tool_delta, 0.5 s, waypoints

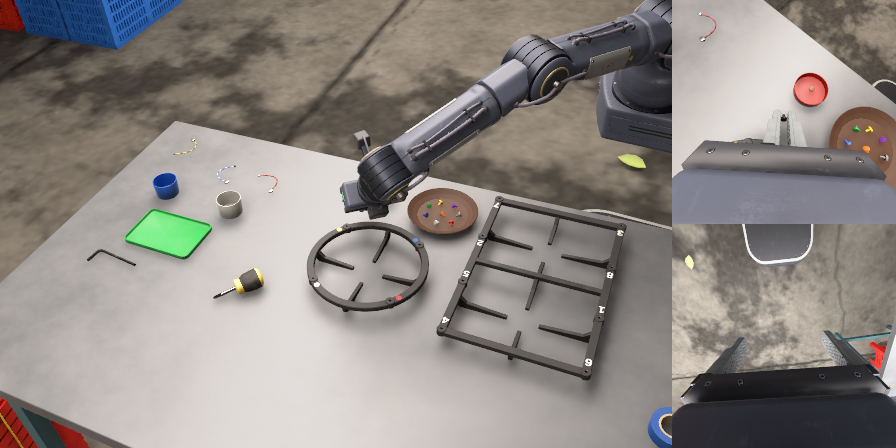R 334 591 1576, 0 100 0, -49 0 -87, 110. L -3 867 1022, -14 79 60, 97 0 23, 9. Camera 910, -5 67 74, 100 7 0

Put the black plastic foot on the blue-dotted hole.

R500500500500500500500 L509506471491480516498
